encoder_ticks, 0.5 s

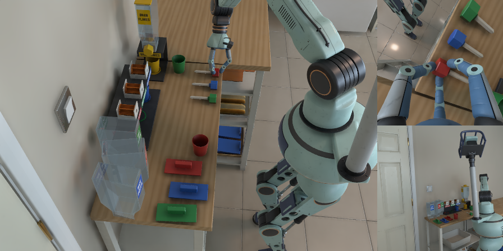R joints 53 53 87 25 64 -71, 329 -331 849, 1 50 -87, 100 0 1, 30, tips 0 -18 146, 23 11 147, -23 11 147. Torso joints 302. Base. Camera 317 843 1878, 7 -64 -76, -99 -10 -1
2646,2656,3034,2336,2771,1245,30,0,-18,146,23,11,147,-23,11,147,302,0,0,2048

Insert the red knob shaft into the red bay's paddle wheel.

2646,2634,3044,2333,2782,1251,12,0,-3,137,-4,-2,132,4,-2,132,302,0,0,2048
